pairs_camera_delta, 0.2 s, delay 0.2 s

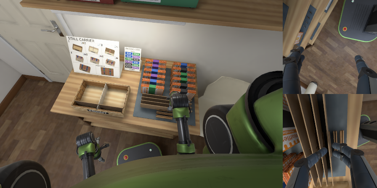R 199 84 850, 0 47 88, -16 87 -47, 13, tips 0 -16 145, 12 15 147, -12 15 146. L -278 375 840, -6 32 95, 35 90 -28, 126, tips 0 75 145, 12 -74 147, -12 -74 147. Base. Head -15 62. Camera 904, 0 -47 -88

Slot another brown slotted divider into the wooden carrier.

R: position x=+3 y=+1 z=+2 rotation rx=+0.1 ry=+0.2 rz=-0.1 grip=+1 thumb thumb_x=+0 thumb_y=+0 thumb_z=+0 index index_x=+0 index_y=+0 index_z=+0 middle middle_x=+0 middle_y=+0 middle_z=+0 | L: position x=+0 y=+0 z=+0 | base forward=+0 left=+0 turn_left=+0.0
